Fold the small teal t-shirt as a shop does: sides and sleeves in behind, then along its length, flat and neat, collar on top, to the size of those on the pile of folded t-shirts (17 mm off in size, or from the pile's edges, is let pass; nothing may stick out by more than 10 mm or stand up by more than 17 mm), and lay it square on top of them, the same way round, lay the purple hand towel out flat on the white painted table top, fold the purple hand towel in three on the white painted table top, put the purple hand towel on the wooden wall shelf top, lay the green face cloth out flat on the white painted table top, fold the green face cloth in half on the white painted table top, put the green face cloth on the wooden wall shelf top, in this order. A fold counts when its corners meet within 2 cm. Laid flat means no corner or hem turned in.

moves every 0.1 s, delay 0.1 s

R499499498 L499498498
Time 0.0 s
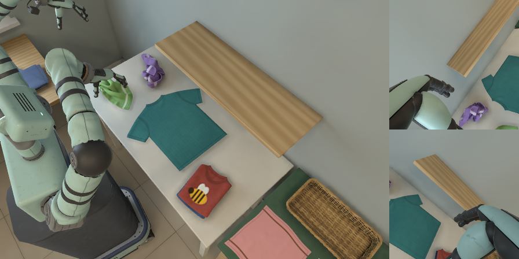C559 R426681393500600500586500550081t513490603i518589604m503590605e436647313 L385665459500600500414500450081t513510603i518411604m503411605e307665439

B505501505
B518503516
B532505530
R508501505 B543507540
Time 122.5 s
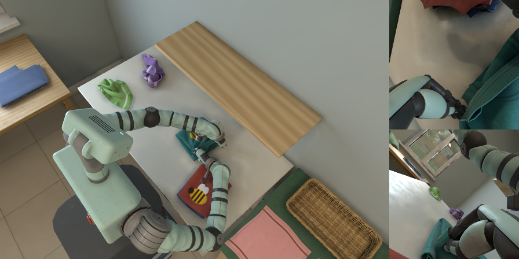C559 R499808392466583545451444567000t510533604i518539604m503539606e514781287 L529808414490575565434446553000t512453602i517465602m502456607e449750410

hold
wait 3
R498499501 L497498500
hold
hold
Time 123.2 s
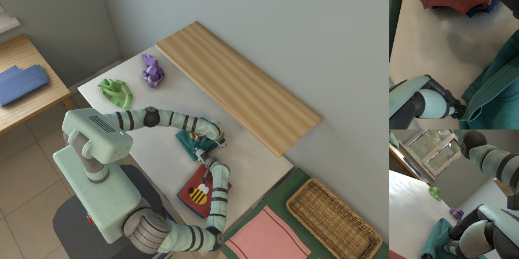C559 R499808393466583545451444567000t510533604i518539604m503539606e513781288 L529808414490575565434446553000t512453602i517465602m502456607e448750410

hold
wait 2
R499498498501500500500 L499499498500500501500
R499499497 L499499497
R500500495501500501500 L500499495501499501500
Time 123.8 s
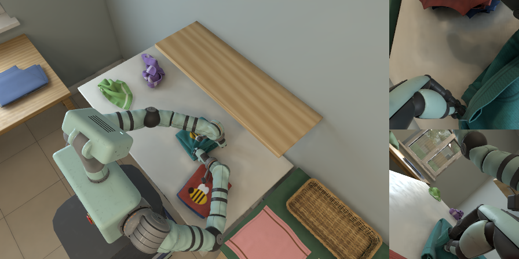C559 R499808392466583545451444566000t510533604i518539604m503539606e513781287 L529809413489575565435446553000t512453602i517465602m502456607e449750409

R500500494502500502500 L500499495502499502500
R500500494502500501500 L500499494
R500500494502500501500 L500499494501499502500
R500500495 L499499495
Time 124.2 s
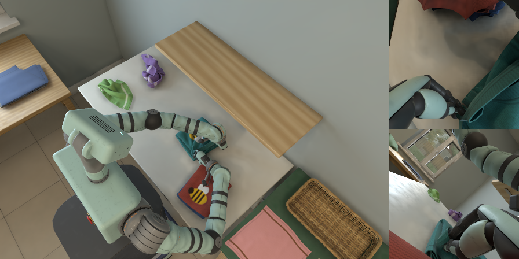C559 R499809389465580548452441565000t510533604i518539604m503539606e512783285 L530809411486574566436442550000t512453602i517465602m502456607e451749405

R500499497501500500500 L499499496501500501500
R499499499
hold
hold
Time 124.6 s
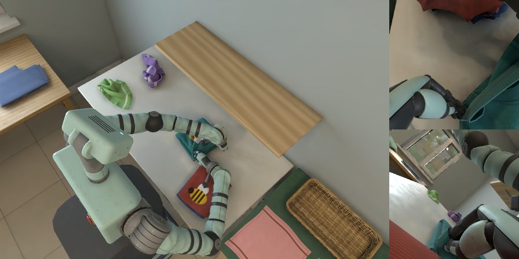C559 R500809389464580548452440564000t510533604i518539604m503539606e511783284 L530809410485573567436441550000t512453602i517465602m502456607e452749403

hold
R499498500499500500500t507531483i498482490m501489493 L498498499499500499500t505476485i498513492m503513492
R499498500498500499500t504516493i499496497m500500497 Lt503494496i500500499m502503496
R498497500497500498500t503497500i500513502m500511499 L498498500498501498500t502516502i501485503m502491499
R499497500496500497500t502489501i500517501m500516500 L497497500497502497500t502522503i501483503m502488500
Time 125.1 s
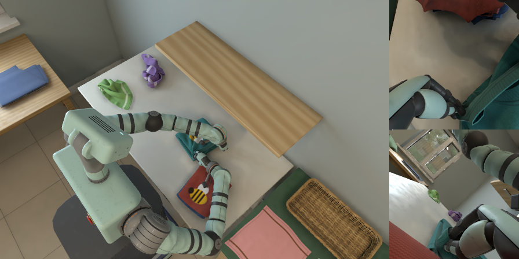C559 R500809389465581547452442565000t510533604i517541605m503542606e512782284 L530809410486574566436443551000t512453601i518463603m502455606e451750405

R499497500496500497500t503486501i500517500m501515500 L497497500497502498500t502526503m502488499
R498497500496500497500t501490501i500510499m500509500 L498497500497501498500t502534504i501481504m502489499
R499497500497500497500t500496500i500503500m500503500e508492502 L498497501498501498500t503519503i500488502m501496500
R499497500498500498500 L498498500498501498500t500505501m500500501
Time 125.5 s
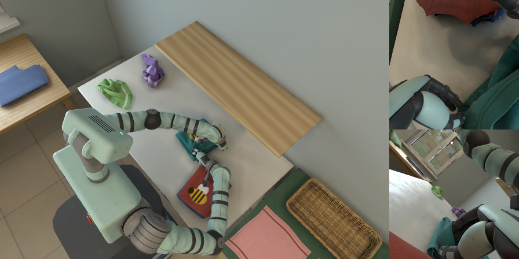C559 R500809388469585542450448569024t513522604i518558605m504557605e516779284 L530809410490577563435447555022t513479604i518447605m504442605e449751408

Lt499497500m499502500
Ri500499500 Lt500496500
Rt500501500 Lt500498500m500501500
hold
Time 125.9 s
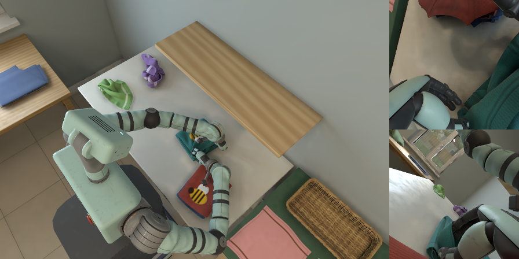C559 R500808388470586541449449569023t513522604i518557605m503557605e516778284 L530809410492578562435449556023t513478604i518444605m503443605e449751409

R498499500499500500500
R499499498498500499500 L500498498499500499500
R501498497497500497500 L501498496498501499500
R503497495496500496500 L503497494497502498500
R503497494494500496500 L504497492496502497500
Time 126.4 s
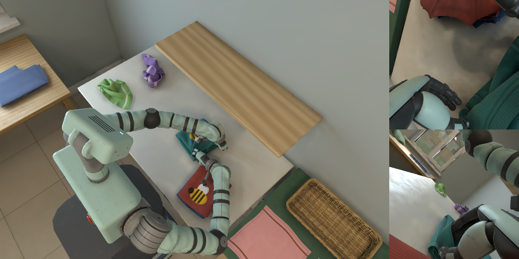C559 R501809387472588538448453571022t513522604i518557605m503557605e518776284 L531809409493579560435451558022t513478604i518444605m504443606e449751408

R503497493494500496500 L504497490495502496500
R504495493495500496500 L505495490495503496500
R504493492495500496500t500499500 L505492491495503496500
R502491493495499497500 L503490491496502497500
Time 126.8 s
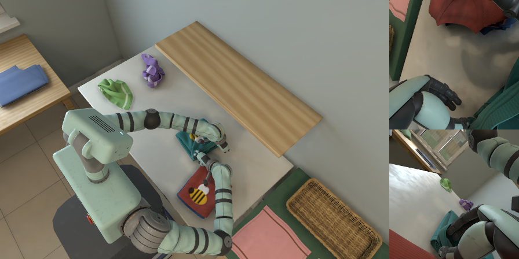C559 R503808384478593530445463575022t513523604i518557605m503557605e522771282 L534808404500584555435459563022t513478604i518444605m504443606e449751408

R501490495497499498500 L501490494497501497500
R501489496498500499500 L500489497497501497500
R501487497499500499500 L498487499498501498500e499495507
R500486498499500499500 L498486499498501498500
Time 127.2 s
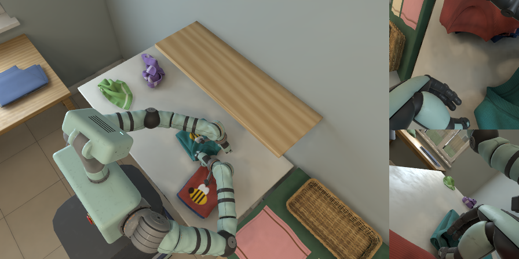C559 R504804381480595526444467576023t513522604i518557605m503557605e525767281 L535804402504586551434464566022t513478604i518444605m504443606e448750411

R499485498 L498486498498502498500
R499486498499500499500 L498486500499501498500
R499488499 L498487500499500498500
R499490500 L498490500499500499500
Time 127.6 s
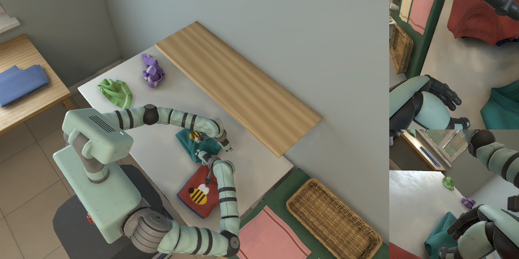C559 R505798381482595525444469577023t513522604i518557605m503557605e527763281 L535798401508587549434468568022t513478604i518444605m504443606e447749414

L498494500
hold
hold
R503496497499503500500 L494498503498501500500t500503500i500496500m500497500
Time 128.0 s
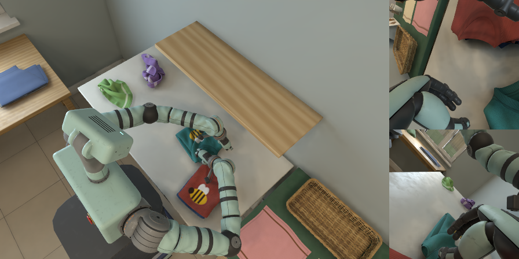C559 R505796381482595525444469577023t513522604i518557605m503557605e528763281 L535797401508587548434468568022t513478604i518444605m504443606e447748414

R508493493498507499500 L489498506496501500500t500509500i500491500m500492500
R513491489497511499500 L484498509493502501500t500514500i500486500m500486500
R517490487497515499500 L480497512491502501500t500517500i500483500m500483500
R520490487497517498500 L478497513491502501500t500518500i500482500m500482500
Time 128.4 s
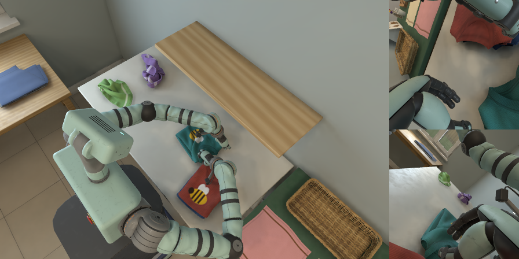C559 R510794377486596524454472584023t513522604i518557605m503557605e529758274 L530796404509591541436473572043t513488604i518433606m504433606e441751421

R521491487496517498500 L478498513490502501500t500518500i499485500m500482500
R521492489496517498500 L479498513490502502500t500515498i499490499m500486499
R520494491496518498500 L480498513490502502500t500508498i500492498
R520495492497518499500 L481500512491502502500t500503499
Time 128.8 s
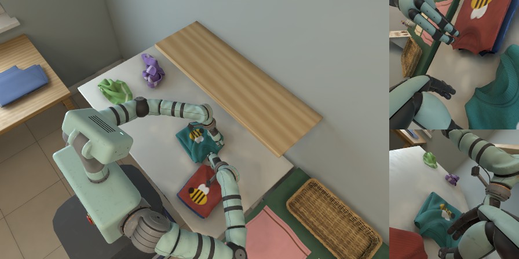C559 R520791372495598521477478595023t513522604i518557605m503557605e531752268 L521796409508596527439483577081t513509604i517415605m504412605e433754428

R520496493499518500500 L481501511492502502500
R520496495499518500500 L481503510493502503500t501501500i500499500
R520496496499518499500 L482505509493502503500t500501500
R520497497499518499500 L483507510493502503500
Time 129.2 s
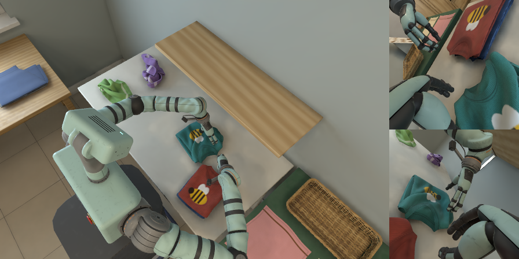C559 R530789369500598519504481598023t513522604i518557605m503557605e530751264 L513798414506599516442491581081t513510603i518410604m504411605e426756432

R520498499499518500500 L484508509493502503500
R519498501499517500500 L484509509493502503500
R517498501499516499500 L486509508493502502500
R513497502499513499500 L489507505494501502500
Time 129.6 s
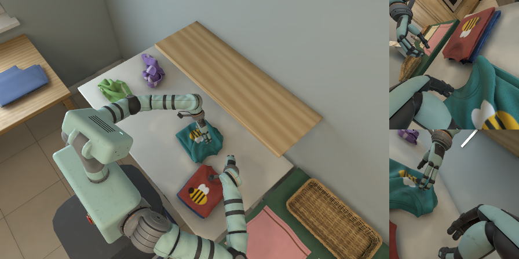C559 R539789369505598517530482594023t513522604i518557605m503557605e530753266 L507802417502600505444497583081t513511603i518411604m504411605e422759433

R509498502499509499500 L492505503
R504499501500505500500 L495502502499501501500
hold
R499498499
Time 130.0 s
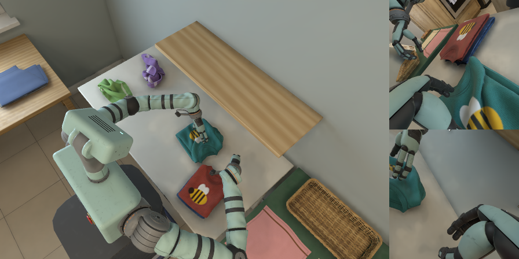C559 R543789370507599516541483590023t513522604i518557605m503557605e530754267 L504804419500600500446500584081t513511603i518411604m504411605e421760433

R499498499
hold
hold
L499502500
L499506499500499500500
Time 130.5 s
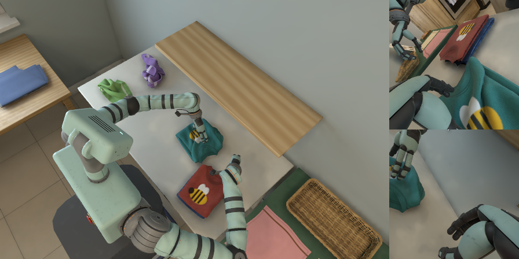C559 R543789369507599516541483590023t513522604i518557605m503557605e530754267 L504804419500600500446500584081t513511603i518411604m504411605e421760433

L499510499
L499512499
L499510499
L498507500
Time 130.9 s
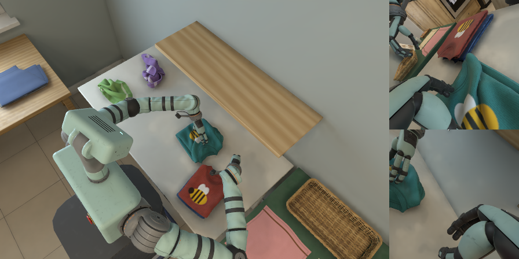C559 R543789369507599516541483590023t513522604i518557605m503557605e530754267 L504810418500600500445500584081t513511603i518411604m504411605e422762431

hold
hold
hold
L499499500
L499500500
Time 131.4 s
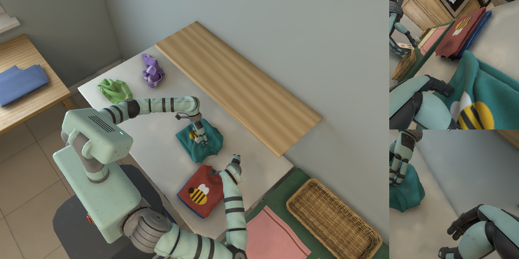C559 R543789369507599516541483590023t513522604i518557605m503557605e530754267 L504811418500600500445500583081t513511603i518411604m504411605e422763431

L499500499
L499501499
hold
hold
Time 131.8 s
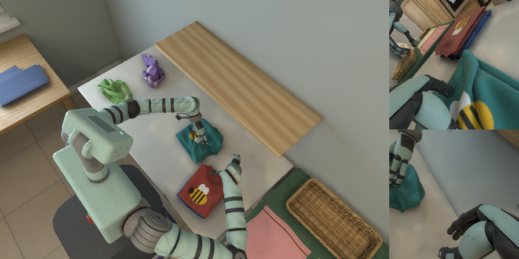C559 R543789369507599516541483590023t513522604i518557605m503557605e530754267 L504812418500600500445500583081t513511603i518411604m504411605e422763430

L499499500
L499500500
L499500500
L498500500
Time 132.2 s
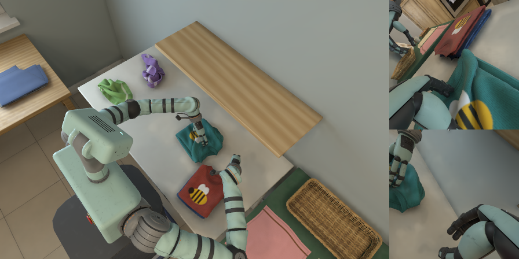C559 R543789369507599516541483590023t513522604i518557605m503557605e530754267 L504813418500600500445500583081t513511603i518411604m504411605e422763430

L498500499
L499500499
L499500500
hold
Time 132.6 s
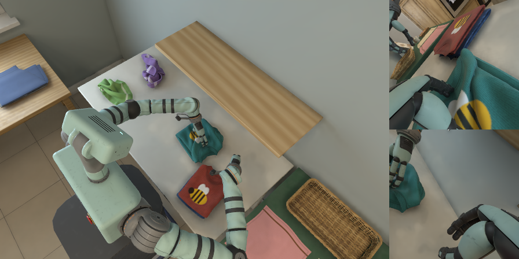C559 R543789369507599516541483590023t513522604i518557605m503557605e530754267 L504813418500600500445500583081t513511603i518411604m504411605e422764430

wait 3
L499500499
hold
hold
L499499500
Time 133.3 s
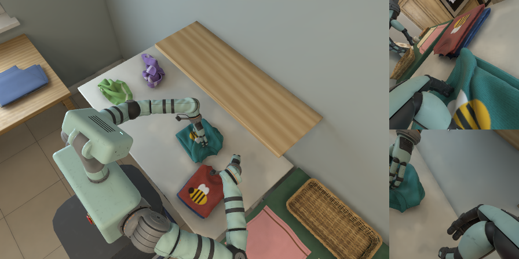C559 R543789369507599516541483590023t513522604i518557605m503557605e530754267 L504814418500600500445500584081t513511603i518411604m504410605e422764430

hold
L498500500m500500501
hold
L499499500
L499499500
hold
L499500500
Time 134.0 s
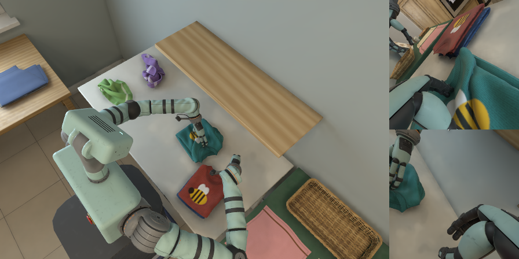C559 R543789369507599516541483590023t513522604i518557605m503557605e530754267 L504814418500600500445500583081t513511603i518411604m503410606e422764430

hold
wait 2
Lm500500499
L499499500500499500500
L499500503500498500500
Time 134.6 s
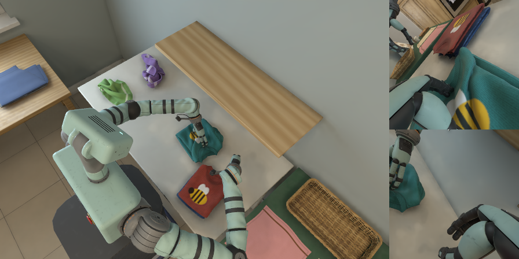C559 R543789369507599516541483590023t513522604i518557605m503557605e530754267 L504815418500600500445500583081t513511603i518411604m504410605e422764429

L499500507500497500500
L499499512500495500500
L500499515500493500500m499501501
L500500515501492500500
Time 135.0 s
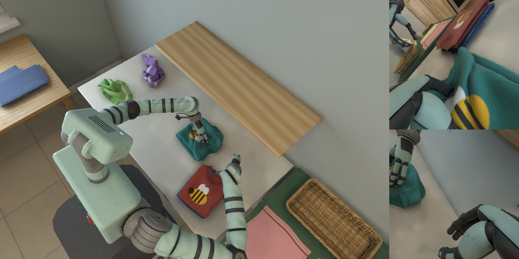C559 R543789369507599516541483590023t513522604i518557605m503557605e530754267 L504815423500600499439501579081t513511603i518411604m504409605e421764430

L500500515501492500500m499502501
L500500513500492500500
L500500512500492500500
L501500511501490500500
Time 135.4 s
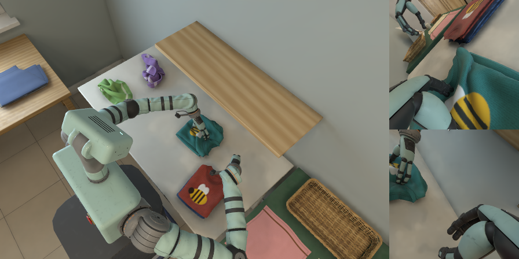C559 R543789369507599516541483590023t513522604i518557605m503557605e530754267 L505815429500600499429501571081t513511603i518411604m503409605e420763431

L501500509501488500500m500503501
L500501508501487500500
L500501508500487500500
L500500508500487500500
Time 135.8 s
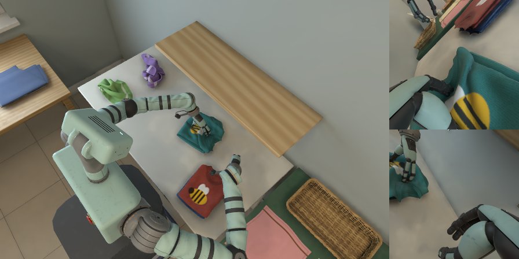C559 R543789369507599516541483590023t513522604i518557605m503557605e530754267 L506815433501600499417501556081t513511603i518411604m504409605e417764432

L501501507501487501500i500501500m499504500
L501501506501487501500
L500501505500487500500m498503501
L499501504500487500500m498502501
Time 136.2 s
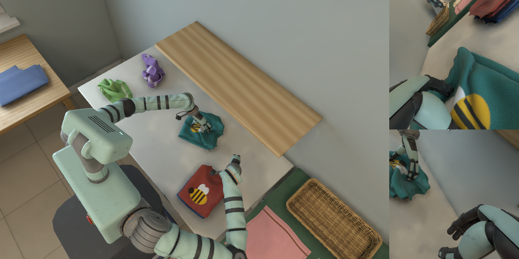C559 R543789369507599516541483590023t513522604i518557605m503557605e530754267 L507815436501600499408501539081t513511603i518412604m504411605e415765434

L499500503500488501500
L500501502500491501500
L500501501501494501500
L499501500501496501500
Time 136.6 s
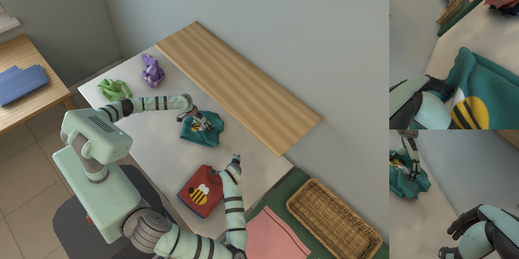C559 R543789369507599516541483590023t513522604i518557605m503557605e530754267 L507815437501600500403501526081t513511603i518412604m504411605e413765434

Li500501500
Li500502500
Li500503501
L499501500i500504501m498501501
L499501500500497501500i500505501
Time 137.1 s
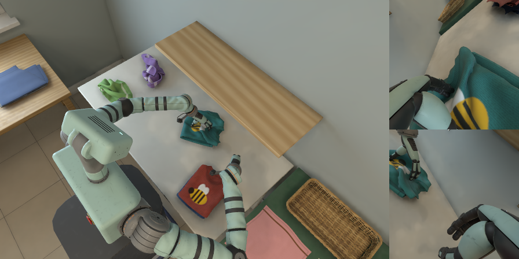C559 R543789369507599516541483590023t513522604i518557605m503557605e530754267 L507815437501600500403501525081t513511603i518414605m503411605e413765434

L499501501500494501500i500506501
L500501501500491501500i500505501
L501501501500489501500i500505501m499500500
L501501501500487501500i500505501
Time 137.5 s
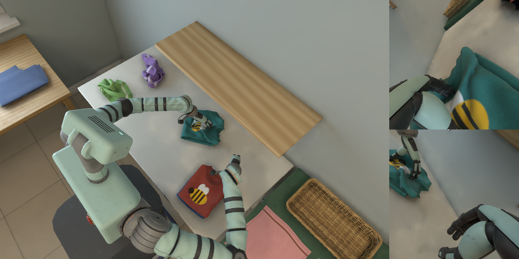C559 R543789369507599516541483590023t513522604i518557605m503557605e530754267 L508815437501600500401501513081t513511603i517418605m503412606e412765434

L501501501500486501500i500505501
L501501501500486501500i500505501m499499500
L501502501500486501500i500505501m499498500
L500501500500486501500
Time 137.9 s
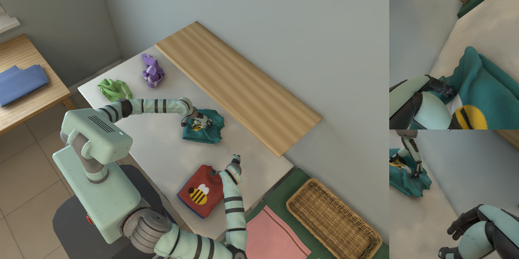C559 R543789369507599516541483590023t513522604i518557605m503557605e530754267 L509815438501600500400501492081t512511603i518421606m503412606e412766434

L500501500501486502500m499497500
L501502500500486502500
L501502500500486501500m499497499
L500501500500486501500t501499500
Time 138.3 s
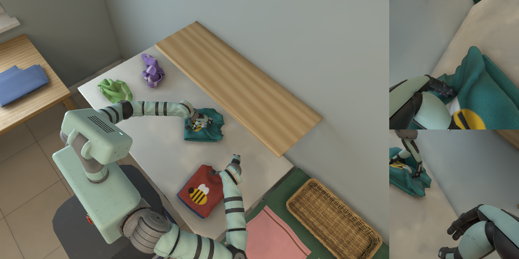C559 R543789369507599516541483590023t513522604i518557605m503557605e530754267 L510815438500600500404500471081t512511603i518422606m503411606e413768432

L500501499500486501500m499497499
L500502499500486501500
L500501499500486501500
L500501498500486501500
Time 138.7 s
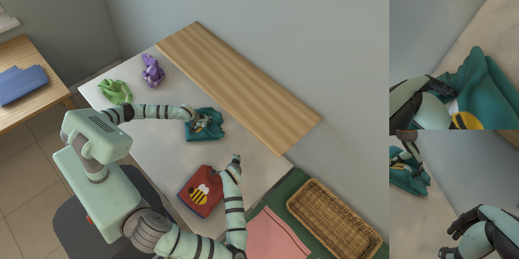C559 R543789369507599516541483590023t513522604i518557605m503557605e530754267 L510815437500600500412500452081t513510603i518423606m503409605e415770429

L501501498500486501500i499501500
L501501497500486501500
L500502498501485501500
L500502498500486501500m500500501
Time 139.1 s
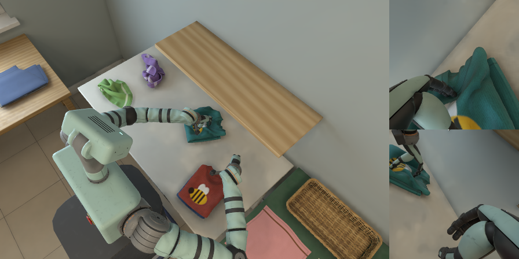C559 R543789369507599516541483590023t513522604i518557605m503557605e530754267 L511815437500600500424500434081t513510603i517423606m503409605e419772425

L501501497500488501500
L500501498500490500500t501500499i499500500
L499501498500492500500m500501500
Lt501499499
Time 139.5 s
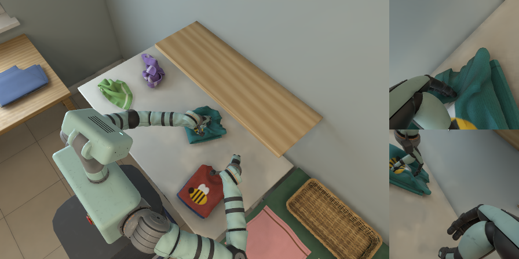C559 R543789369507599516541483590023t513522604i518557605m503557605e530754267 L512815436500600500435500424081t513510602i517423606m503409605e421773422

Lt501498500
Lt501497501i500499500m500502500
Lt501496502
Lt501495502
Lt501496501
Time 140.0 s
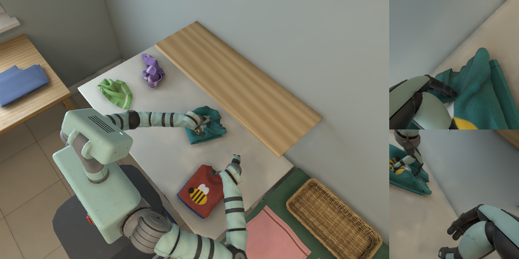C559 R543789369507599516541483590023t513522604i518557605m503557605e530754267 L512815436500600500436500423079t513508603i517423606m504410605e422773422

L499501500t501499500i500499500
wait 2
Li501499500
Li501498500
Lt500499500
Lm499502501
hold
Li500498499
Lt499499500m500501500
Li500497499
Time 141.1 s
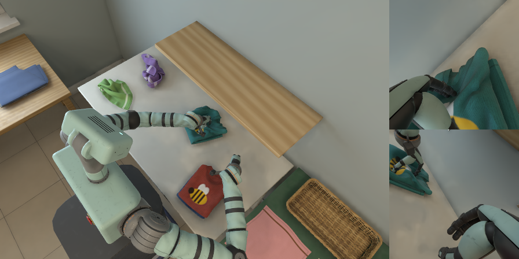C559 R543789369507599516541483590023t513522604i518557605m503557605e530754267 L512815436500600500436500423078t514506603i518421606m503411606e422773421

Li500498500
Li500499500
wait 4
Lt501500500
Li499500500
hold
Li500501500m501501500
hold
hold
Li500501501
Li500502501
hold
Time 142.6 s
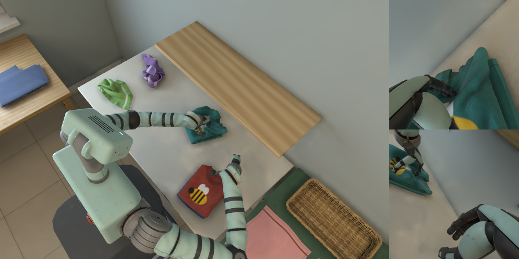C559 R543789369507599516541483590023t513522604i518557605m503557605e530754267 L512815436500600500436500423078t514506603i518421606m504411605e422773421

Li500501500m500501500
hold
Lt500499500i499500500
Li499499500
Lm499500500
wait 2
Li500499499
Li500498499
Lm500500501
hold
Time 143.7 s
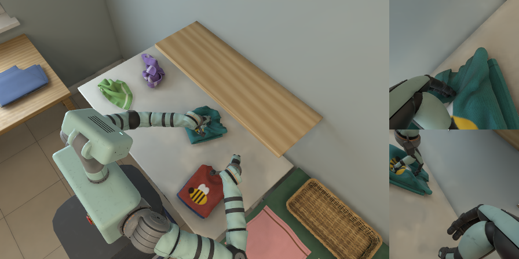C559 R543789369507599516541483590023t513522604i518557605m503557605e530754267 L512815436500600500436500423079t513506603i517420606m503410605e422773421

Lm501501501
Li501500500
hold
Li500501501m500501500
Li500501501
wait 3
Li500499500
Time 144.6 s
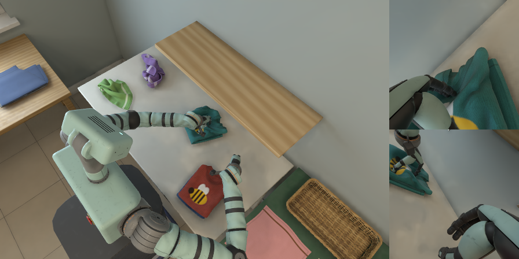C559 R543789369507599516541483590023t513522604i518557605m503557605e530754267 L512815436500600501436500423078t513506603i518421607m504410605e422773421

hold
Li500498499
Lm500501500
Li500497499
hold
Lm500501500
hold
Lt501500500
Li500499500m500501500
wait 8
Lt501500500
hold
hold
hold
Lt502499500
hold
hold
hold
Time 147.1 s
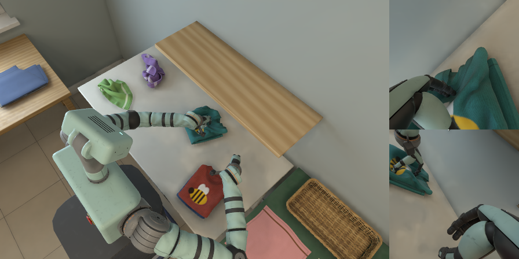C559 R543789369507599516541483590023t513522604i518557605m503557605e530754267 L512815436500600500436500423079t515506603i517420606m503410606e422773421

hold
hold
Li499499500m499501501
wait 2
Lm500501500
Li500499499
Lt500499500
Lt500499500i501498499
Lt500500501
Lt500500501i500500501
Lt500499500i500501501m501501500
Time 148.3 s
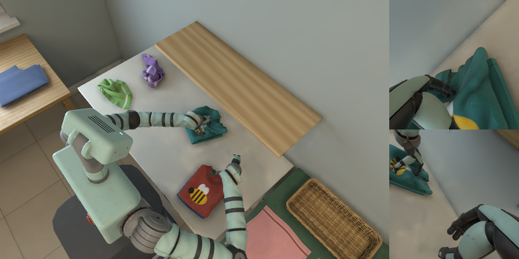C559 R543789369507599516541483590023t513522604i518557605m503557605e530754267 L512815436500600500436500423079t515506603i517419605m503410605e422773421

Lt500500499
hold
L499495500500500500500
L499489499500501500500i500499499
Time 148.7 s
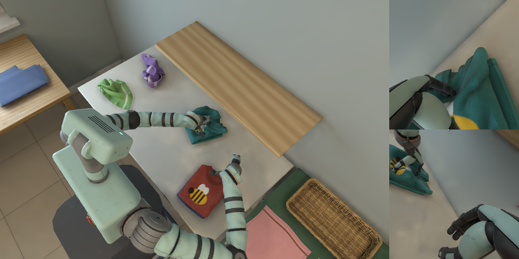C559 R543789369507599516541483590023t513522604i518557605m503557605e530754267 L512815436500600501436500423079t515506602i517420606m504410605e422773422

L499483499501503499500t500501501
L501475499502505497500t499503501i500494499
L506472498503509496500t498503501i500492499m499499500
L513474495505513495500i500493499
